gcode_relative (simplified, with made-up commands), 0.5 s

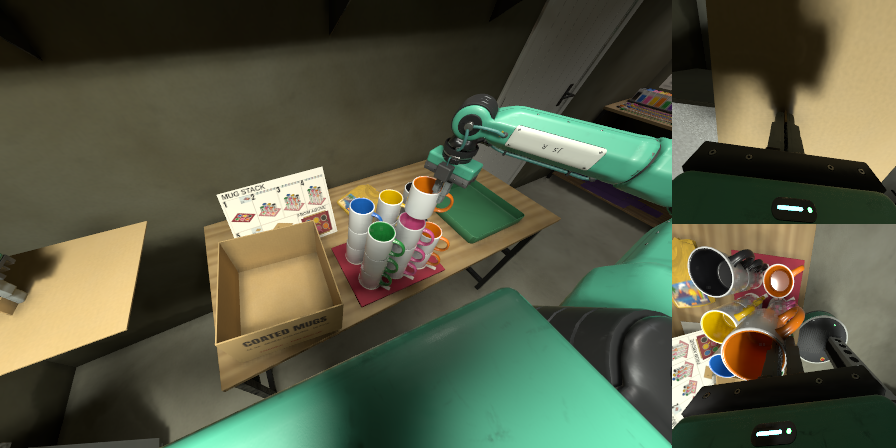R 448 -454 405, 1 0 -100, -95 -32 -1, 7. L 557 512 359, -1 0 -100, 2 -100 0, 2. Base. Head -22 48. Camera 128 -30 804, 62 -25 -74, -37 -93 0

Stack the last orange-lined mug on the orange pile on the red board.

T1 G91 G1 X-9.8 Y-69.7 Z0.2 A0.0 B0.0 C-10.1 S0.1
T2 G91 G1 X0.0 Y-0.3 Z0.2 A0.0 B0.0 C0.0 S0.0
